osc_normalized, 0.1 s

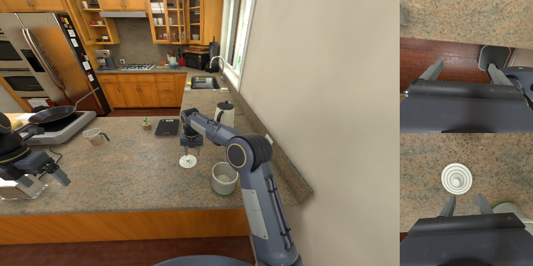R 569 23 1012, 0 0 -100, 0 -100 0, 52. L 322 485 1142, 0 0 -100, 0 -100 0, 110. Base. Head -2 37. Camera 60 -1 1529, 80 -3 -60, -3 -100 0

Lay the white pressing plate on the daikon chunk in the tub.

[0.040, 0.040, -0.066, 0.000, 0.000, 0.000, 0.06, 0.001, 0.002, -0.001, 0.000, 0.000, 0.000, -1.00, 0.000, 0.000, 0.000, 0.000, 0.000]
